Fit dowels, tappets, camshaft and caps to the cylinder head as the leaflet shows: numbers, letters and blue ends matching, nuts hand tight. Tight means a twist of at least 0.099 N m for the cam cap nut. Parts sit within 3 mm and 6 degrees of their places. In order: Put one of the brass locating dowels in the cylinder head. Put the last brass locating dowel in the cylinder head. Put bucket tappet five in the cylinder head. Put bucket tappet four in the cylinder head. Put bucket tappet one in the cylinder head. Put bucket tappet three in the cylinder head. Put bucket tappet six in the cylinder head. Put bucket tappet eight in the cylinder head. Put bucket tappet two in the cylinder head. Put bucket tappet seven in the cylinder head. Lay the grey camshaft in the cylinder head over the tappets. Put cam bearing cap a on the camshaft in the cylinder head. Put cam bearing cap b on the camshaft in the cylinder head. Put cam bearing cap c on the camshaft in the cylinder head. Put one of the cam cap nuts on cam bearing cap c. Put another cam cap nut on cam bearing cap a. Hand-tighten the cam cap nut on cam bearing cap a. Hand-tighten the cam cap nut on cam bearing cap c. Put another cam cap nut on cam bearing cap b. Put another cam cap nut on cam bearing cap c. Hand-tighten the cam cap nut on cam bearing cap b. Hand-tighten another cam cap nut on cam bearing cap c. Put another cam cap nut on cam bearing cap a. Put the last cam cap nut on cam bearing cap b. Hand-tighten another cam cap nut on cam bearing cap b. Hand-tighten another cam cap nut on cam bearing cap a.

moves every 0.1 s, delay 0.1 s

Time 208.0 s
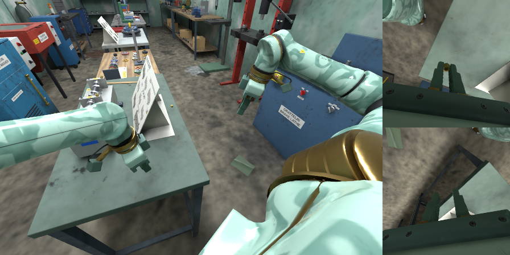C542 R546581367480598507465500406027e608545316 L465604320517598511445500584012e422527254 E455542

B489470534
B488468537
B487466540
B486463541
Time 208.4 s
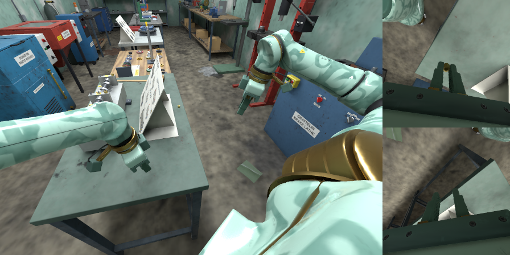C542 R545581367480598507465500406027e608545316 L465604320517598511445500584012e422527254 E455542

B486462543
B485461545
B485459547
B485458548
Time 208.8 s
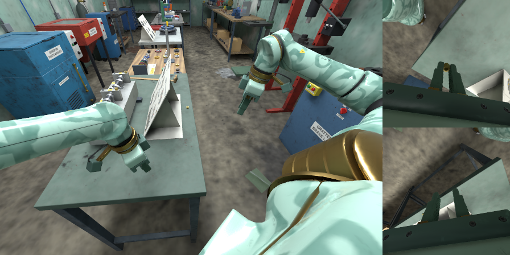C542 R545581367480598507465500406027e608545315 L465604320517598511445500584012e421527254 E455542

B485457549
B484456549
B484456550
B484457550
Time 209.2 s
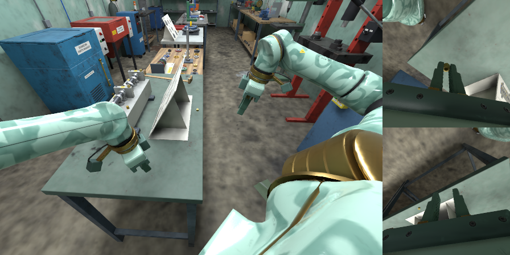C542 R545581367480598507465500406027e608545316 L465604320517598511445500584012e422527254 E455542

B484457550
B484457549
B484457548
B485458548
